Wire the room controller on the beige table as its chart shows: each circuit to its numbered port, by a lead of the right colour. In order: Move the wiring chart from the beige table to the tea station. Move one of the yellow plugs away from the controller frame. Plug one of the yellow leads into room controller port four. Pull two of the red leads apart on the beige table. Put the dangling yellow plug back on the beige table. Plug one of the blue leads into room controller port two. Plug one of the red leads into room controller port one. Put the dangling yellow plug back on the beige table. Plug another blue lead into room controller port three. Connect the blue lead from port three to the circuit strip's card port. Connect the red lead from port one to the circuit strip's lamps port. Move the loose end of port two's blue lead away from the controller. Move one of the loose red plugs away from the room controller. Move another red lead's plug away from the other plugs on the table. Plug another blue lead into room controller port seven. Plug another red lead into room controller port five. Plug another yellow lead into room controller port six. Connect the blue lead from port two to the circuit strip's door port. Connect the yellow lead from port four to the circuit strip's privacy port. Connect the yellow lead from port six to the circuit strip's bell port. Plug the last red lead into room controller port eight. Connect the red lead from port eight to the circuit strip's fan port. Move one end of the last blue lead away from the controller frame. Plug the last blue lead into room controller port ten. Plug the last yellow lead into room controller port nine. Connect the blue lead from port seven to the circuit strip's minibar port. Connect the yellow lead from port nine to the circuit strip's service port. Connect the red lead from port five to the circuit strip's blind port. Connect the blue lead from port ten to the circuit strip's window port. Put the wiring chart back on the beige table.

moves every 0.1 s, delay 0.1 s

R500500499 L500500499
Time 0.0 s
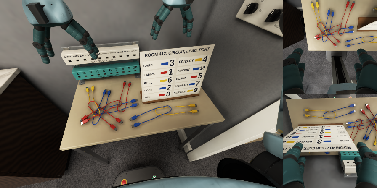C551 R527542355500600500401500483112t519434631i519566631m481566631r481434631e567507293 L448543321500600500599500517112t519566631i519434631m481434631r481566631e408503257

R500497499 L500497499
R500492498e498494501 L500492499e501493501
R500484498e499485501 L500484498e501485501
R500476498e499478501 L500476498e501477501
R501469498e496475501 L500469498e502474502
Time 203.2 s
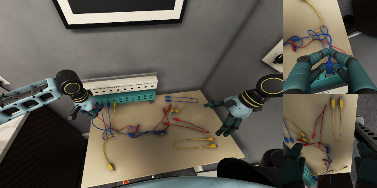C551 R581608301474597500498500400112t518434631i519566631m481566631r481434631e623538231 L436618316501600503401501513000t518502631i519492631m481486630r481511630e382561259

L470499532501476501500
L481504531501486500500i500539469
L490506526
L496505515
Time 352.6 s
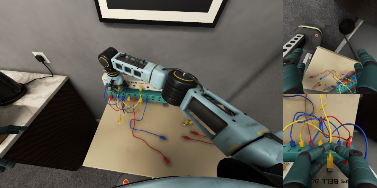C551 R467618351501600505401500512000t519496629i519505630m481513631r481488630e530563305 L381608272525596509467500595112t519566631i519434631m481434631r481566631e380546192

hold
hold
hold
hold
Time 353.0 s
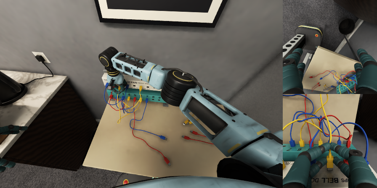C551 R467618352501600506401500512000t519496629i519505630m481513631r481487630e529563305 L381608272525596509467500595112t519566631i519434631m481434631r481566631e380546192

hold
R502499503
R502499507
R503499510
R503500512
R503500511
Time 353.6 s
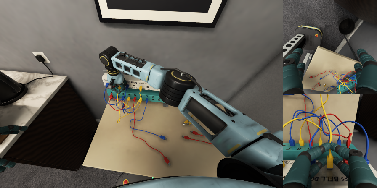C551 R467618354500600505401500512000t519496629i519505630m481513631r481487630e526562304 L381608273525596509467500595112t519566631i519434631m481434631r481566631e380546193

R503500510
R502500503
R502500499
R502500498
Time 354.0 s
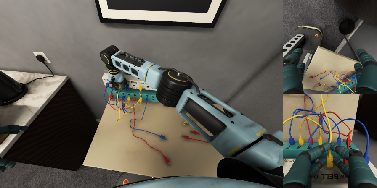C551 R467618356500600505401500512000t519496629i519505630m481512631r481487630e526562304 L381608273525596509467500595112t519566631i519434631m481434631r481566631e380546194

hold
hold
hold
hold
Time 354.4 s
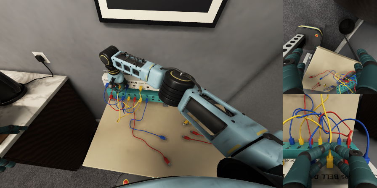C551 R467618355501600506401500512000t519496629i519505630m481512631r481487630e527562304 L381608272525596509467500595112t519566631i519434631m481434631r481566631e380546192

Rt500523485i500465473m500462473
Rt500515491i500475483m500471483r500530483
Rt500497499i500497496m500491495r500509496
Rt500485501i500514501m500507500r500493500
Rt499483502i500517501m500509500r500491500
Ri500517502m500509500r500491501
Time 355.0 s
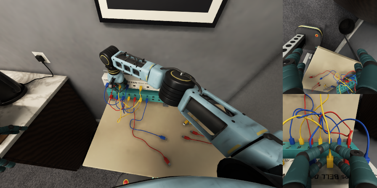C551 R467618355501600506401500512008t519487630i519511630m481516631r481484630e527562304 L381608272525596509467500595112t519566631i519434631m481434631r481566631e380546192

Rt500495501i500508501r500495501
Rm500502500
hold
R501498498i500499500m500500501r500501500
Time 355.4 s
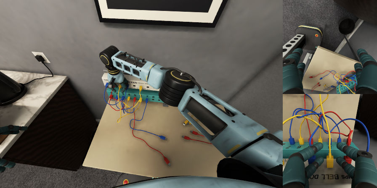C551 R467618355501600506401500512028t519478631i519522631m481522631r481478631e527562304 L381608272525596509467500595112t519566631i519434631m481434631r481566631e380546192

R501497497
R501493493
R500488486
R501482473m500499500e520498509
R505478462500498500500e529499511
